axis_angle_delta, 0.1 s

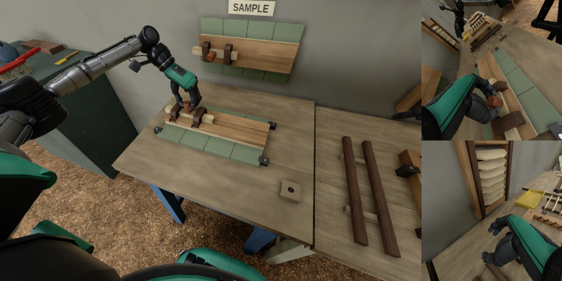R 639 -338 142, 58 27 -77, 42 -91 0, 48, tips 15 15 125, 24 78 125, 6 78 125, -10 40 66, -21 39 59. L 534 300 97, 0 1 -100, -3 100 1, 23, tips 15 -27 124, 23 -65 125, 6 -65 124, -10 -42 56, -22 -42 51. Base. Head 22 44. Camera 123 31 467, 59 27 -77, 37 -93 -4

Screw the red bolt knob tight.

right position: 0.0 0.0 0.0; gripper: 4.8; index: 0.0 0.0 0.0; middle: 0.0 0.0 0.0; ring: 0.0 0.0 -0.1; little: 0.1 0.0 0.0
left position: 0.1 -0.1 0.0; rotation: -0.01 0.02 -1.00 26.5; gripper: 0.8; thumb: 0.0 -1.1 -0.3; index: 0.0 0.5 -0.2; middle: 0.0 0.5 -0.2; ring: 0.0 0.0 0.0; little: 0.0 0.0 0.0
base: 0.0 0.0 0.0
